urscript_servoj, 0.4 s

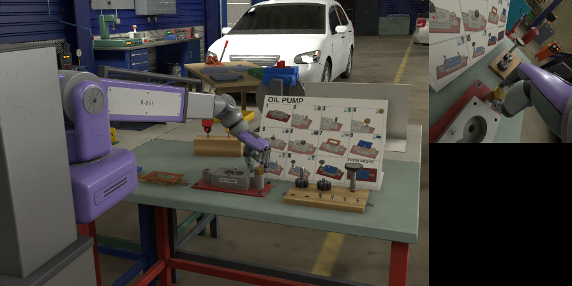R joints 15 78 119 -37 -69 83, 637 -265 73, 0 0 -100, 5 -100 0, 9, tips 11 27 122, 16 69 123, 7 33 70, -7 28 65, -17 31 57. Torso joints 659. Base. Camera -775 -639 563, 90 34 -27, 34 -94 -3
servoj([0.2687, 1.3606, 0.119, -0.6527, -1.2110, 1.4479])
rq_move(230)
set_thumb([0.011, 0.027, 0.122])
set_index([0.016, 0.069, 0.123])
set_middle([0.007, 0.033, 0.070])
set_ring([-0.007, 0.028, 0.065])
set_little([-0.017, 0.031, 0.057])
set_torso([0.659])
set_base([0.000, 0.000, 0.0000])

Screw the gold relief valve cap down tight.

servoj([0.2927, 1.3539, 0.099, -0.6156, -1.0605, 1.2312])
rq_move(218)
set_thumb([0.012, 0.022, 0.122])
set_index([0.016, 0.073, 0.123])
set_middle([0.007, 0.032, 0.070])
set_ring([-0.008, 0.028, 0.065])
set_little([-0.016, 0.031, 0.058])
